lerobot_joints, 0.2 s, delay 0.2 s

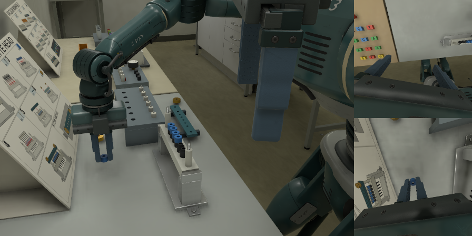R joints 95 -2 -116 58 -71 70 -54, 535 26 47, 0 0 -100, -94 -34 0, 15. L joints 19 119 11 122 131 -100 33, 273 351 341, 0 0 -100, 0 -100 0, 110. Torso joints 409. Base. Camera 325 633 458, 7 -89 -46, -100 -7 0
{"right_j1.pos": 94.5, "right_j2.pos": -2.3, "right_j3.pos": -116.4, "right_j4.pos": 57.8, "right_j5.pos": -71.1, "right_j6.pos": 70.3, "right_j7.pos": -54.4, "right_grip.pos": 14, "left_j1.pos": 19.4, "left_j2.pos": 119.3, "left_j3.pos": 10.7, "left_j4.pos": 121.5, "left_j5.pos": 130.7, "left_j6.pos": -99.5, "left_j7.pos": 32.9, "left_grip.pos": 100, "t1.pos": 409.0, "forward.pos": 0.0, "left.pos": 0.0, "turn_left.pos": 0.0}

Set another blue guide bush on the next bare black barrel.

{"right_j1.pos": 106.4, "right_j2.pos": 2.3, "right_j3.pos": -114.5, "right_j4.pos": 77.9, "right_j5.pos": -67.7, "right_j6.pos": 71.4, "right_j7.pos": -41.7, "right_grip.pos": 0, "left_j1.pos": 19.3, "left_j2.pos": 119.3, "left_j3.pos": 10.7, "left_j4.pos": 121.5, "left_j5.pos": 130.8, "left_j6.pos": -99.5, "left_j7.pos": 32.8, "left_grip.pos": 100, "t1.pos": 408.7, "forward.pos": 0.0, "left.pos": 0.0, "turn_left.pos": 0.0}
